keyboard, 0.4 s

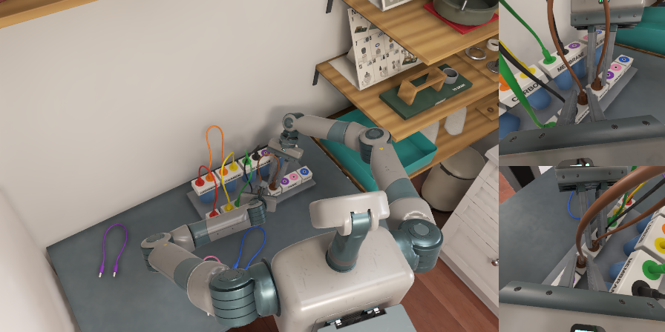R 146 1482 1099, -25 86 -45, -88 0 48, 23. L 96 1482 1065, 12 59 80, 99 0 -15, 23. Base. Camera 1559, 3 78 62, 100 -3 0

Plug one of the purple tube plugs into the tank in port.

R> d4 r14 w8 L> a3 r10 s14
